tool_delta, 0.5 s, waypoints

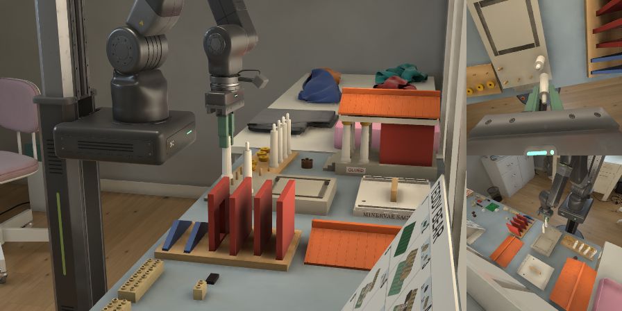R -20 368 1460, 0 100 0, -38 0 -93, 18. Base. Camera 521, 0 27 96, 100 1 0

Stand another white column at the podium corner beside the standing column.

R500500506500500500482
